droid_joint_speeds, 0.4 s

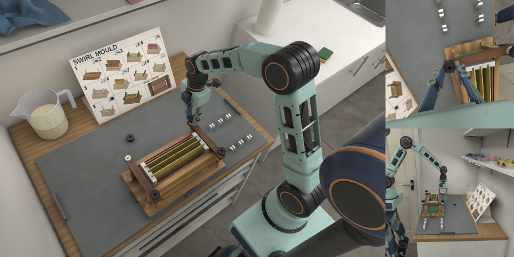R joints -3 26 -2 105 2 49 88, 503 13 166, 0 0 -100, -100 -3 0, 30. Torso joints 447. Base. Camera 0 470 1052, 42 -39 -82, -60 -80 8

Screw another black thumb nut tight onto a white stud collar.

[-0.31, 0.01, -0.37, 0.01, 0.20, 0.00, 1.77, 1.00, 0.001, 0.000, 0.000, 0.000]
